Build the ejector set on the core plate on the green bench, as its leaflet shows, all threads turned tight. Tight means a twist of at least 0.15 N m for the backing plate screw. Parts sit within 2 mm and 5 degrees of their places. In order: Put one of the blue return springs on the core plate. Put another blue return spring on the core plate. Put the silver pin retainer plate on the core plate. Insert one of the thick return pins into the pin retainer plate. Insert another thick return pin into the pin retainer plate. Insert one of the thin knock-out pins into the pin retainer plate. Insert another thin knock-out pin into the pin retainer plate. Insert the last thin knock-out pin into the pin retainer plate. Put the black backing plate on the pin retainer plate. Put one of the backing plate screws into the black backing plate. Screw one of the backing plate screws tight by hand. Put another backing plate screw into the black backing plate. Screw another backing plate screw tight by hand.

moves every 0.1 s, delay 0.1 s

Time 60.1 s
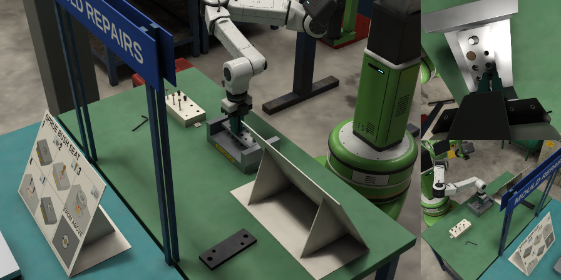C537 R511791638500600500417500444010e494714721

hold
hold
hold
R500495500
R500485501
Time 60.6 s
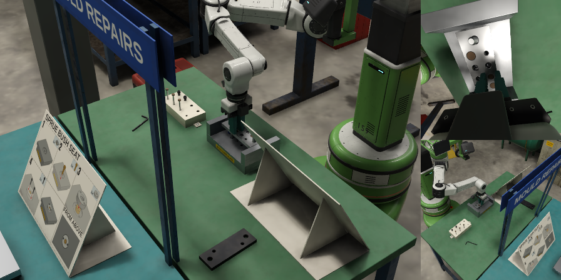C537 R511791638500600500417500444019e494714721

R495476505
R486471513
R476477523500500500503e507483528
R466491532e508491536
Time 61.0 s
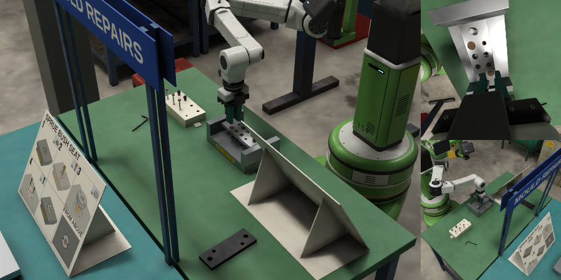C537 R509782641500600500417500444019e495709725

R460501537e508502538
R459504538e509504537
R459505538e510504534
R459505538e510505530
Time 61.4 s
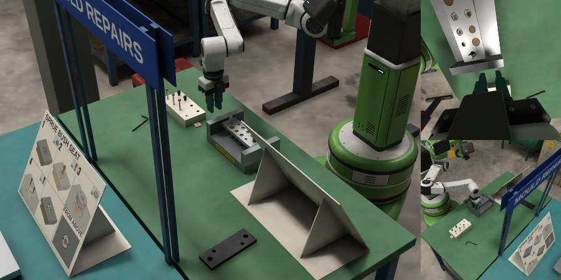C537 R491781658500600500417500444022e499708741

R459504538e510504527
R459504538
R460505537
R461505536
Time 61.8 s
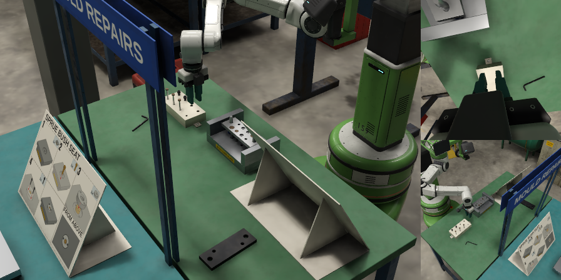C537 R473783674500600500417500444022e504710753

R468508530e505505511
R479514520
R489516510
R495513504
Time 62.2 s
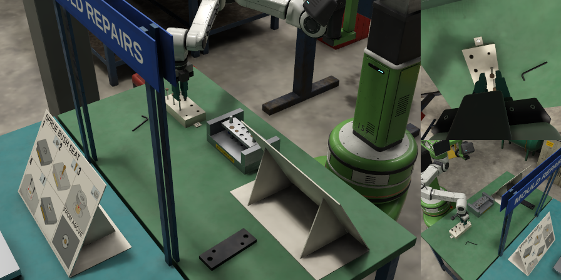C537 R461788686500600500417500444022e506713758

R499507501
R500503500
hold
hold
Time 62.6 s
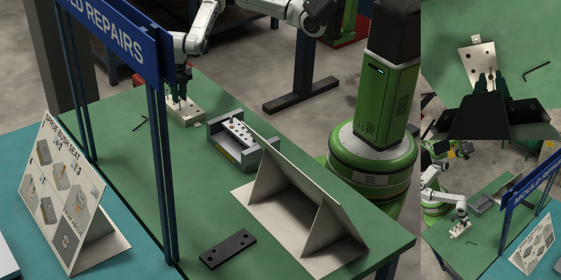C537 R460791686500600500417500444022e506716758

hold
R500499500500500500478
hold
hold
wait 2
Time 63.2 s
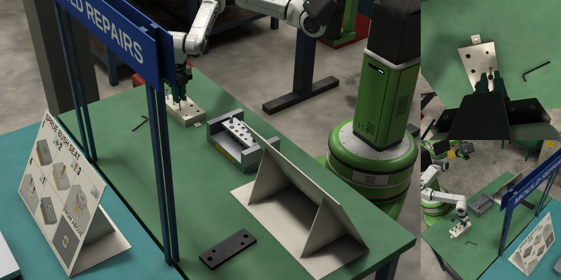C537 R460790686500600500417500444012e506716758

hold
R501496500
R501489500
R500480500
